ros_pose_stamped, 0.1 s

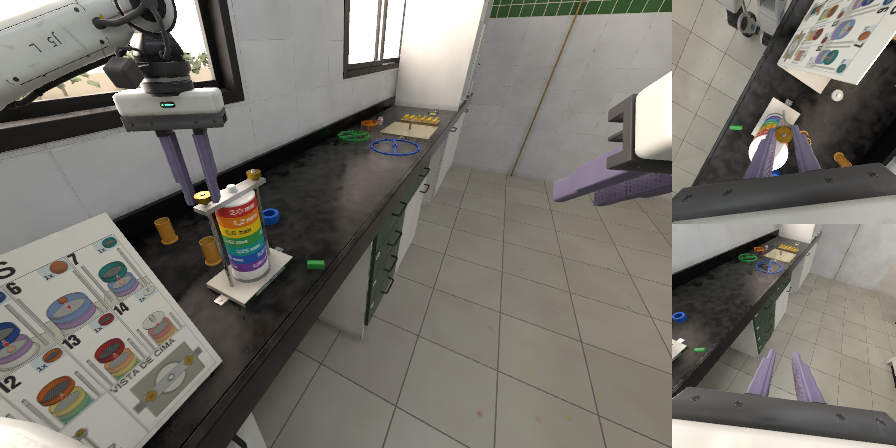R 510 -103 1227, 73 16 -67, 21 -98 0, 30. L 421 424 1144, 0 0 -100, -60 80 0, 29. Base. Head 25 34. Camera 150 38 1365, 75 35 -57, 43 -90 0
right_pose: {position: {x: 0.5100, y: -0.1032, z: 1.2271}, orientation: {x: -0.908, y: -0.096, z: -0.404, w: 0.044}}
right_gripper: {position: 0.0300}
left_pose: {position: {x: 0.4212, y: 0.4239, z: 1.1444}, orientation: {x: -0.315, y: 0.949, z: 0.001, w: 0.000}}
left_gripper: {position: 0.0290}
base: {forward: 0.0000, left: 0.0000, turn_left: 0.000}
head: {pan: 0.441, tilt: 0.601}

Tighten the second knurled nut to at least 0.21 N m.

right_pose: {position: {x: 0.5099, y: -0.1033, z: 1.2272}, orientation: {x: -0.908, y: -0.096, z: -0.405, w: 0.044}}
left_pose: {position: {x: 0.4211, y: 0.4238, z: 1.1446}, orientation: {x: -0.091, y: 0.996, z: 0.001, w: 0.000}}
left_gripper: {position: 0.0231}
base: {forward: -0.0001, left: 0.0000, turn_left: 0.000}
head: {pan: 0.439, tilt: 0.600}
